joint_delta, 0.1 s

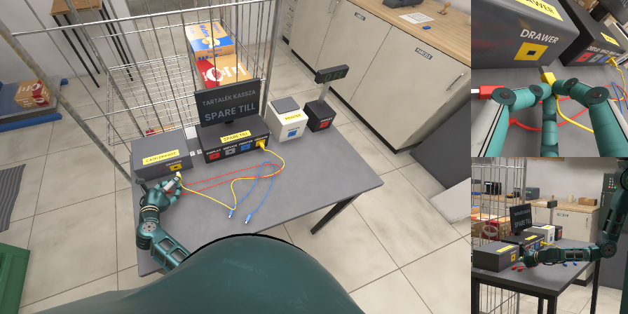R joints -65 5 83 119 40 -15, 441 317 52, 92 -22 -33, -19 -97 12, 5, tips 0 -7 150, 11 7 153, -11 6 153. Torso joints 680. Base. Head 11 54. Camera 101 14 765, 57 11 -81, 19 -98 0

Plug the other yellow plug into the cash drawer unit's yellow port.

R504504493520490474495t500501500i492495496m508496496 B500500500 E499500
